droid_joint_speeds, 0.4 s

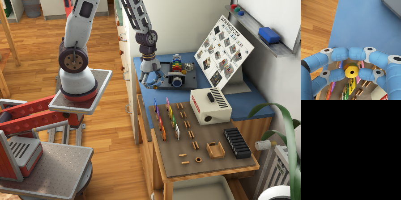R joints -23 18 143 -33 17 14, 620 99 91, 14 -11 -98, 76 65 3, 0, tips 19 -9 130, 18 4 130, -18 19 130, -18 -17 130. Torso joints 412. Base. Camera 821 -1081 924, -14 78 -61, 99 17 -1

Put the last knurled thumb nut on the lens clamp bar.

[0.01, -0.04, -0.12, 0.80, -0.02, -2.19, 1.00, 0.000, 0.000, 0.000, 0.000, 0.000, 0.000, 0.000, 0.000, 0.000, 0.000, 0.000, 0.000, 0.000, 0.000, 0.000, 0.000]
